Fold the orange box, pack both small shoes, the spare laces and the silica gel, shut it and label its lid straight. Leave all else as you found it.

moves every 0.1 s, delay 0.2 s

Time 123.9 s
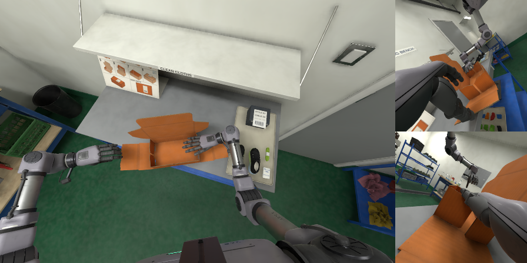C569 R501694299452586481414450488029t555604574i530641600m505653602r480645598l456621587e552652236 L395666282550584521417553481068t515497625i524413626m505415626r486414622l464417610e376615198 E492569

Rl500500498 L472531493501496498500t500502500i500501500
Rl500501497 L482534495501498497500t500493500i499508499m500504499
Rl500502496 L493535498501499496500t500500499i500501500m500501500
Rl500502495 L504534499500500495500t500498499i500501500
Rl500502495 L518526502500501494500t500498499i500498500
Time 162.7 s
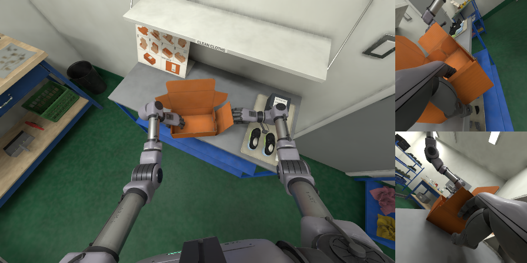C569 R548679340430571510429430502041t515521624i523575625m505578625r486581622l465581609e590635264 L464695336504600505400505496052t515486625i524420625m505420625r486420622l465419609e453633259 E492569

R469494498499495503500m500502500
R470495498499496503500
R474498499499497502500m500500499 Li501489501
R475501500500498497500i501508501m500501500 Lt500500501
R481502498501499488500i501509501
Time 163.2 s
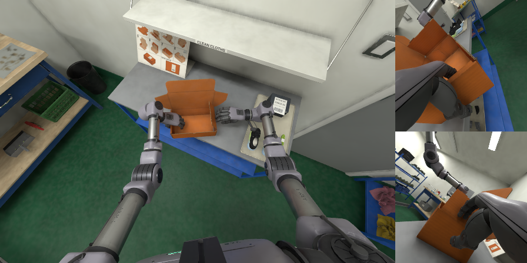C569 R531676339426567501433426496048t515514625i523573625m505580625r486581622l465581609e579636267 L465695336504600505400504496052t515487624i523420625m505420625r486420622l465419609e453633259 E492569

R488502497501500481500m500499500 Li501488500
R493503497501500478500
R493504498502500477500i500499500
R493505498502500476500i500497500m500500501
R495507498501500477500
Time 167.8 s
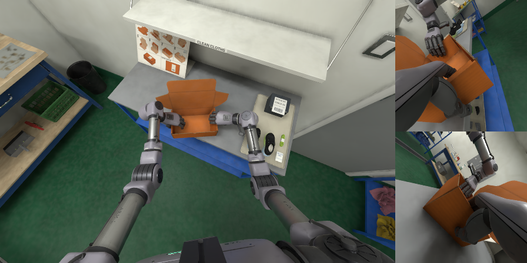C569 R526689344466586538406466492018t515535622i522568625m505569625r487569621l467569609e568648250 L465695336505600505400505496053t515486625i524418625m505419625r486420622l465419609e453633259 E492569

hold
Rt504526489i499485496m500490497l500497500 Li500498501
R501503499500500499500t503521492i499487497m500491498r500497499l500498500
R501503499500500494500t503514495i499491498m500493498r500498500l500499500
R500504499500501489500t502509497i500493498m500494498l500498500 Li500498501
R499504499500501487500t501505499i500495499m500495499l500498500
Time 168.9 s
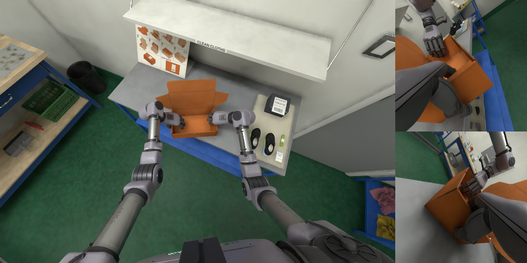C569 R525689344485590540401487492020t516534623i522569625m505568625r487568621l468568609e558649249 L465695336505600505400505496052t515486625i524419626m505419625r486420622l465419609e453633259 E492569

Ri500497499
Rt499501499m500498499
Rt500507498i500494499m500496499r500499500l500499500
R502504498500500498500t502518494i499489498m500493498r500498499
R502504498499500499500t503528487i499482495m500490496r500496499l500498500 Li500500501
R503504498499500503500t503528487i499482495l500498500
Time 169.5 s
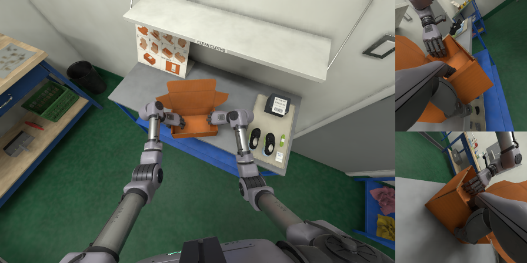C569 R525689344490591540401492493021t515534623i523570625m505569625r487567621l468567609e556648249 L465695336505600505400505496052t515486625i524419625m505419625r486420622l465419609e453633259 E492569

R504504498499500507500t503528487i499482495m500490497l500498500
R504504498499500510500m500489497l500498500 Lt500501499
R504504498499500512500r500496499l500498500
R504503498499500512500l500497499 Lt499501499
R503503498498500511500
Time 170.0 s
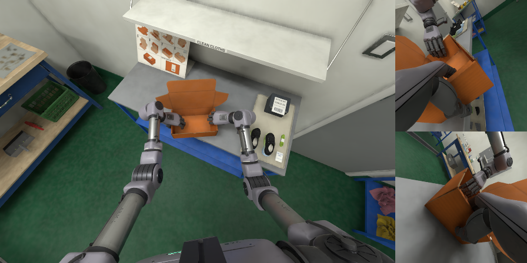C569 R525689344479589540402481492017t514536622i522569625m505568625r487568622l468566610e560648249 L465695336505600505400505496052t515487624i524420625m505419625r486420622l465419609e453633259 E492569

R502503498498500510500
R502503498499501508500t506525489i499487496r500494499l500496499 Lt500499501
hold
R500502498
Lt501499500
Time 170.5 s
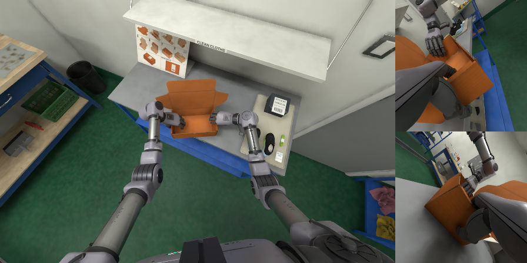C569 R526689344465586538407465492011t514539621i522564625m505565625r487567622l467570609e568648250 L465695336505600505400505496053t515487624i523420625m505419625r486420622l465419609e453633259 E492569

hold
Rt506523489i499490496r500493498l501495500
R500502498499501499500t505518493i500493498m500494498r500496499l501498500
R500502498500501494500t505510496i500498499m500496498l501499500
R500501498500501490500t504505499i501500500m500498499r500497499l501499500
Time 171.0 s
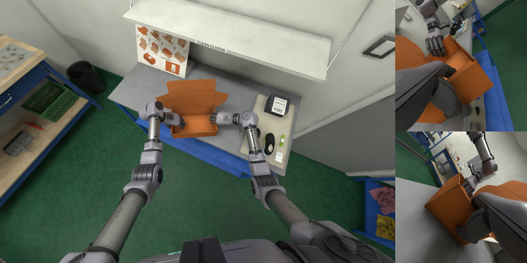C569 R526689344466586538406466492010t514539621i522563625m505565625r487567622l467570609e568648250 L465695336505600505400505496052t515486624i523420625m505419625r486420622l465419609e453633259 E492569

R499502498500501487500t503501500i500501500m500498499l501497500 Lt500501500
R499502498500501487500t502500501m500498499l500499500
R499502497500500488500m500497499l500499500
R500502497500500489500t501500500r500499500
Rm500498500
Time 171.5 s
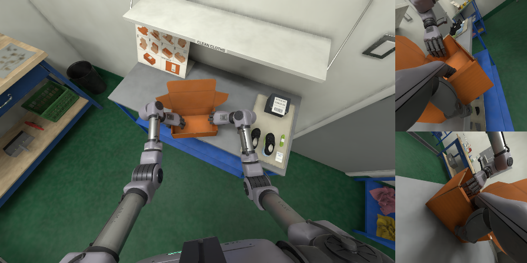C569 R526689344484590540401485492014t516537623i522566625m505565624r488566621l467568609e561648249 L465695336505600505400505496053t515487624i524420625m505419625r486420622l465419609e453633259 E492569

R501501498m500499500
Rt499500500
Rt499499501
Rt500505499i500497500m500497500l500499500
R501501498500500499500t501516494i499490497m500494498r500498500
R501502498500500500500t503527487i499483495m500491497r500497499l500498500
R502502498500500504500t503526487i499483494m500491496r500496499l500498500
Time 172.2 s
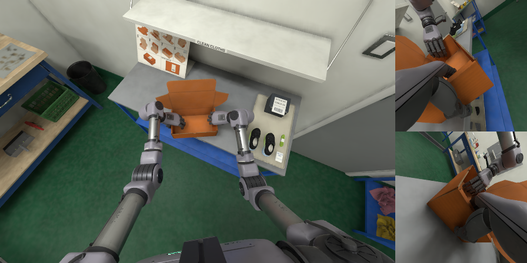C569 R526689344490591540401493492014t516537623i522566625m505565625r488565621l468568609e556648249 L465695336505600505400505496053t515487624i524420625m505419625r486420622l465419609e453633259 E492569

R503501498499500508500t503526487m500490497l500498500 Li500500501
R502501499499500511500l500498500
R501501499499500512500r500497499l500498500
R502500499499501513500t504524488i499487495m500492497l500497499 Lt499499500
R502500499499501512500i499488496
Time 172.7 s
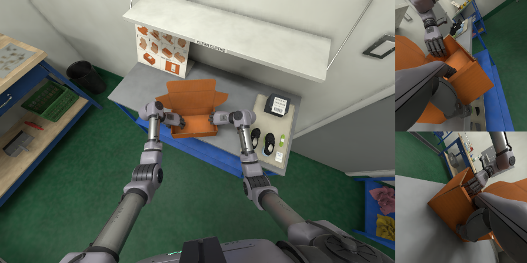C569 R527690344481590539402483492004t515542621i522560624m505561624r488563621l468566610e561648250 L465695336505600505400505496052t515487624i523420626m505419625r486420622l465419609e453633259 E492569

R501500499500500509500l500496499 Li500499500
R501500499500500507500t506524488l500497500 Li500499500
hold
R501500499500500504500 Lt501500500
hold
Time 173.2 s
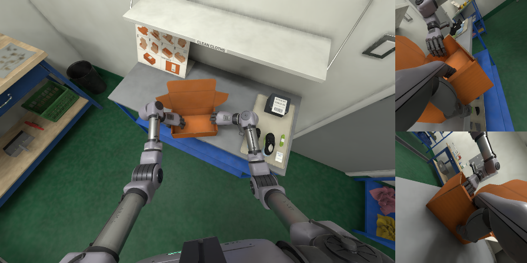C569 R527690344467587538406467493004t514541622i522559624m505561624r488564621l467570609e568648250 L465695336505600505400505496052t514486624i524419625m505419625r486420622l465419609e453633259 E492569

hold
R498501499501500498500t506522490i499492497m500494497
R495503499501500493500t506517493i500495498m500496498r500497499l500497499
R495507498500500494500t505513495i500497499l500497499
R496511498500500496500t504510497i500498500m500497499r500498499
R496515497500500498500t504508498i500499500l500499500 Li500498501
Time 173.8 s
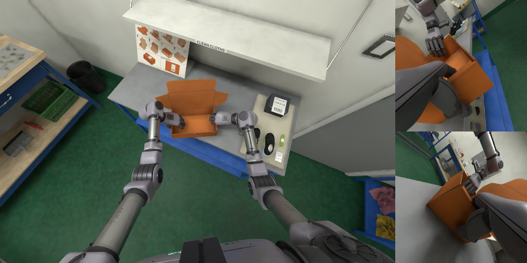C569 R526690344473588539404474493004t515541622i522559624m505561624r488564621l467569609e564648250 L465695336505600505400505496052t515487624i523421625m505419625r486420622l465419609e453633259 E492569

R496517497t504507499m500498500r500499500
R497515497t504507498i500500499 Li500498501
R498516496t500508497i500498499r500501501 Lt499500500
R498517496t500508497 Li500497501
R498518496i500499500m500500499r500499500
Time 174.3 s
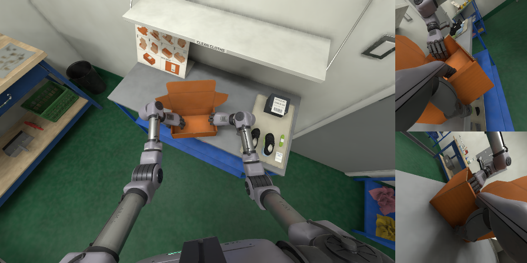C569 R526693344477589539403478493007t516538623i522559624m505560625r488563621l468567609e562648250 L466695336505600505400505496052t515487624i523421625m505419625r486420622l465419609e453633259 E492569

Rt501507498r500499500
Li500496501
Rm500499500r500499500
hold
R498516496t501506498 Lt501500500
R499512496501500498500 Li500496501
R501507495501500496500 Li500495501
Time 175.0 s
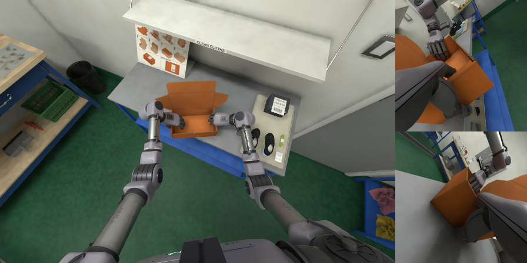C569 R526694344476589538403477493007t515538623i522559624m505561624r488563621l468567609e562648250 L465695336505600505400505496052t514487624i523421625m505419625r486420622l465419609e453633259 E492569

R501503496
R500500496
R500499496
R500500497 Li500497501
hold
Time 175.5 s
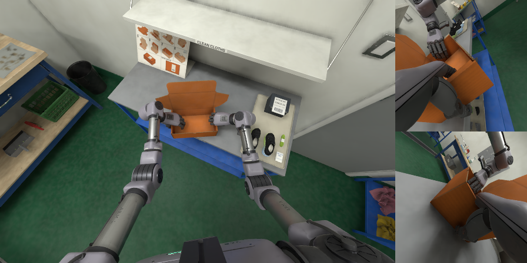C569 R526693344479590538402480493007t515539623i522560624m505561625r488563622l468567609e562648250 L465695336505600505400505496053t515487624i524419626m505419625r486420622l465419609e453633259 E492569

hold
Rt501508497i500498499m500498499r500498500 L500500496501498502500t500496500i500502500m500503500r500504500l501503500
Rt501509497i500497499 L500490495502497502500t500495500i500505499m500505500r500505500l501505500
L499487498505498500500i500503499r500505500
Rr500498499 L497491503507499498500t500496500i500504499m500505500r501506500l501505500
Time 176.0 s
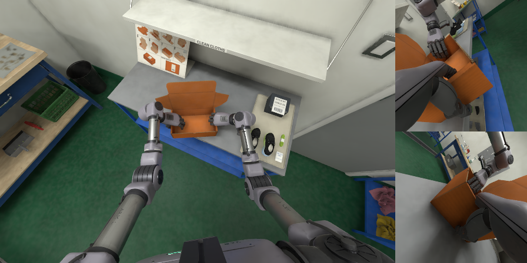C569 R526693343479590539402480493007t515539622i522560624m505561625r488563622l468567609e562648250 L465694335504600506400505494050t515485624i524419626m505421625r486422622l465421609e453634258 E492569

L496496503507500498500t500496500i500505500m500504500r501506500l501505500
L496497502507500498500t500496500i500504500m500504500r501506500l501505500
L496498501507499496500t500496500i500504500m500504500r501506500l501505500
L495499501507499496500t500496500i500504500m500504500r501506500l501505500
R500502500 L496500502508499497500t500496500i500504500m500504500r501506500l501505500
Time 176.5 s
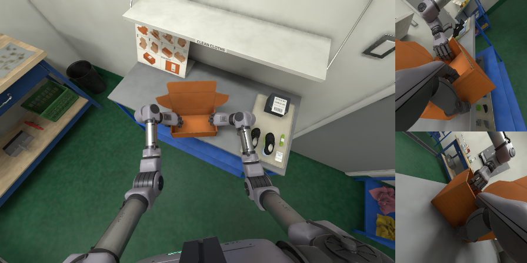C569 R526693343480590539402481493006t515539622i522560624m505561624r488562621l468567609e561648249 L464689336508598518401509493037t515479624i523427625m505428625r487431622l467429609e453638252 E492569

R500505500 L496501503509499498500t500496500i500504500m500504500r501506500l501505500
R500507499 L496502502508499498500t499495500i500504500m500504500r501506500l501505500
R500509499 L496501501507499498500t499495500i500504500m500504500r501506499l501505500
R500511499r500499500 L496501501507499498500t500495500i500504500m500504500r501506499l501505500
R501513499 L495503501507499498500t500495500i500504500m500504500r501506500l501505500
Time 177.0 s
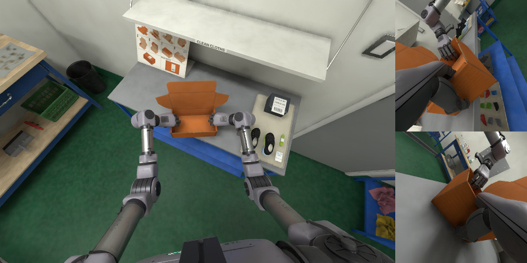C569 R526693343479590539402480493006t515540622i522560624m505561624r488562621l468567609e561648249 L462689338512594533401515493024t515473625i522433625m505434625r488440622l468436609e450642247 E492569

L496502501505499499500t500495500i500504500m500504500r500501500l501505500
L496502500503499499500t500495500i500504500m500504500r500500499l500501500
Rr500498499 Lt500497500i500504500m500504500
L497501500t500500499i500504500m500504500
Li500504500m500504500
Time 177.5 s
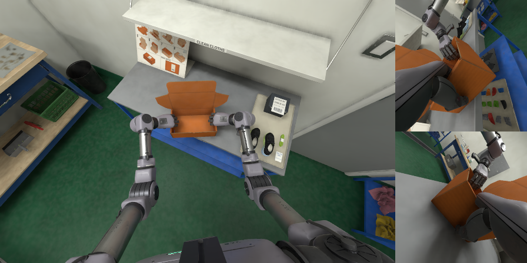C569 R526693343479590539402480493006t515540622i522560624m505561624r488563622l468567609e561648250 L460690339514590542402518494012t515466625i522439625m505440625r488441622l469439610e448644243 E492569

Lt500501500i500505500m500502500r500501500
Li500505500m500499500
L498503502500501500500i500505500
L498506503500502500500t500497499i500501499m500502499l501503499
L497507502t501492498i500503498m500503499r500502499
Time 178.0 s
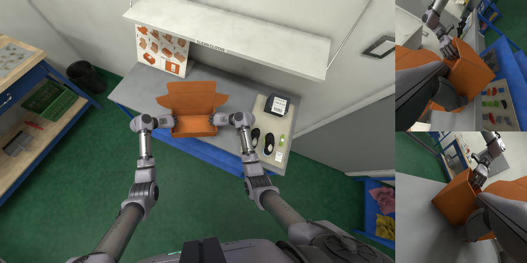C569 R526693343479590538402480493006t515540622i522560624m505561624r488563621l468567609e561648250 L461690339514590542402519494009t515467625i521445626m505442625r488441622l469438610e447644243 E492569

L498508500t501488496i500505497m500504498r500503499
L498509499499500501500i499507498m500504499
L498511498
L498513498
L498515498i500506498r500502499l500501500
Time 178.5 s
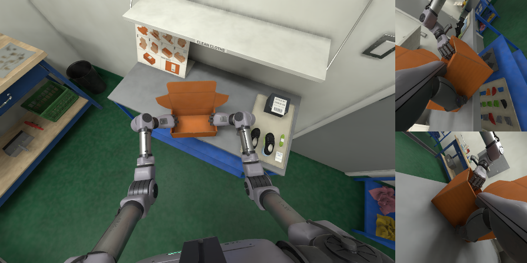C569 R526693343479590538402480493006t515540622i522560624m505561624r488563621l468567609e561648250 L460693340515589542402518496005t514464623i521445625m505443625r488442622l469439610e447643245 E492569

L498517498
L498519497
hold
hold
hold
L498513497t501495499i500503499m500502499r500501500
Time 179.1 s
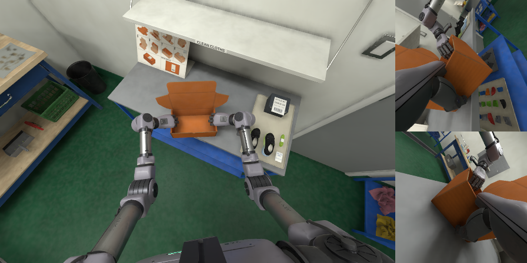C569 R526693343479590539402480493006t515540622i522560624m505561624r488563621l468567609e561648249 L460694340515590541402518496005t514464623i521445625m505443625r488442622l469438610e447643245 E492569

L498507497t501500500i500501500m500501500r500501500l500501500
L499503497t500501500i500499500m500499500r500499500l500499500
R500512498501501499500 L500500498
R501510497501502497500 Lt500501500i500499500m500499500r500499500l500498500
R501507496501502496500 L499500499t500501500i500499500m500499500r500498500
R501503496 L499499499t500505500i500495500m500495500r500495500l499495500
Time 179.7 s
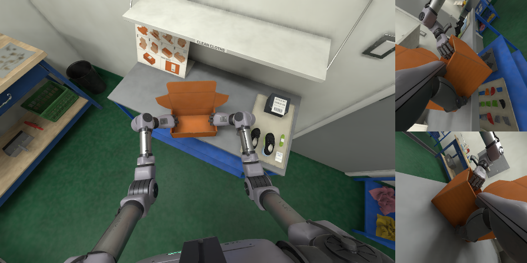C569 R526693343480590539402481494006t515540622i522560624m505561624r488563621l468567609e561648249 L460693340514590541402518496008t513466624i521443626m505442626r488440622l469438610e447643245 E492569

R501499497 L500498499t501509500i501489499m500491499r499492500l499493500
R501499498r500498499 L500489499t501512501i501487500m500488500r499490500l498492500
L500477499t501513501i501487500m500488500r499489500l498491500
R500500500r500499500 L499464500t501513501i501488500m500488500r499489500l498490499
L497455499499500500500t501511500i501490500m500491500r499491500l498492499
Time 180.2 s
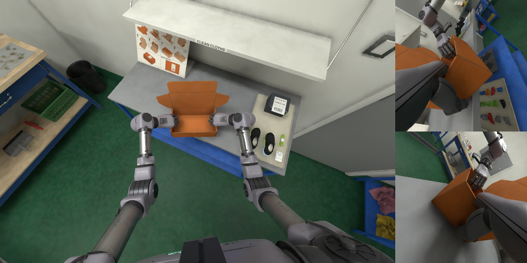C569 R527693342483591539401484495006t515540622i522561624m505562625r488563621l468567609e560649248 L460690340514590541402518496026t514474624i522433625m505433625r487432622l467430610e447643245 E492569

L488448495495501499500t501506500m500494500
L477449489491502499500t500502500
L466459483487502500500t500499500
L463474480484503500500
L469485482486503499500
